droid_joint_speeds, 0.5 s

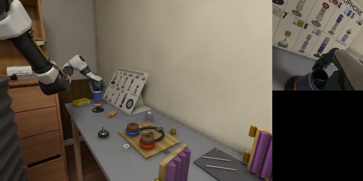R joints 29 15 71 -24 -96 81, 498 -460 137, 0 0 -100, -4 -100 0, 38, tips 0 21 122, 26 71 125, 8 76 125, -10 43 56, -22 42 51. Torso joints 442. Base. Camera -488 -397 402, 91 -32 -26, -32 -95 2

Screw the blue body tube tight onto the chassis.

[0.11, -0.03, -0.18, -0.04, -0.08, 0.22, 0.78, 0.014, 0.004, -0.005, -0.001, -0.004, 0.000, 0.000, -0.002, -0.001, 0.000, 0.000, 0.000, 0.000, 0.000, 0.000, 0.000, 0.000, 0.000, -0.002]
